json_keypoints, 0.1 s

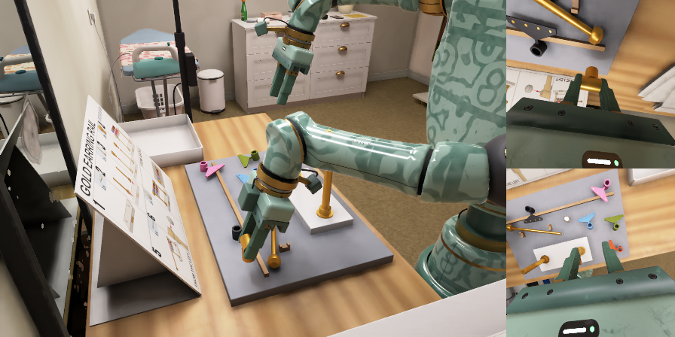R 396 -316 1085, 30 -7 -95, -5 -100 5, 41. L 580 -15 934, 36 -4 -93, 9 100 0, 31. Base. Camera 732 465 1387, -28 -81 -51, -94 34 -2
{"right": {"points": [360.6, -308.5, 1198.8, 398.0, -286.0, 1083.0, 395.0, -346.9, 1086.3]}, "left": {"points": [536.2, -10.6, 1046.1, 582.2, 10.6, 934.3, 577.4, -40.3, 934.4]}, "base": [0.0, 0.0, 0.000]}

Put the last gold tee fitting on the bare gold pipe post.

{"right": {"points": [360.1, -308.4, 1199.0, 397.5, -286.0, 1083.1, 394.6, -346.9, 1086.5]}, "left": {"points": [491.5, -27.7, 1081.0, 537.5, -13.3, 969.0, 530.5, -55.8, 969.0]}, "base": [0.0, 0.2, 0.000]}
